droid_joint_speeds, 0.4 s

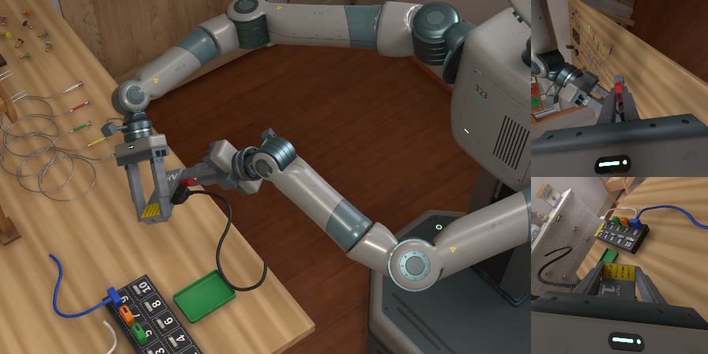R joints 74 57 -75 65 -49 64 -20, 748 -390 119, 33 73 -60, 36 -69 -63, 70. L joints 69 -15 -66 72 -134 61 -67, 645 -392 163, 36 -69 -63, -39 50 -77, 14. Torso joints 596. Camera 1209 586 1614, -38 -48 -79, -78 63 -1

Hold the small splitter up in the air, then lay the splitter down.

[0.00, 0.01, 0.00, 0.01, 0.00, -0.01, 0.02, 0.54, 0.00, -0.01, 0.00, -0.02, 0.00, -0.01, -0.01, 1.00, 0.000]
